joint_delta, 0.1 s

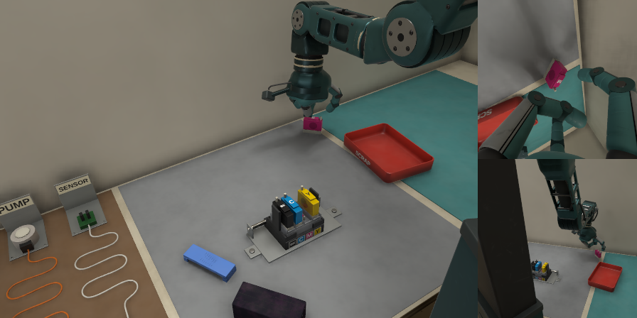R joints -27 19 69 9 -96 49, 484 168 64, 44 -17 -88, 82 -33 47, 60, tips 0 30 106, 37 21 152, -37 21 153. Torso joints 823. Base. Camera -337 320 541, 81 3 -59, -1 -100 -7

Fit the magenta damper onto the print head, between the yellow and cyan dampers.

R500502479499518492499t500500500i500500500m500500500
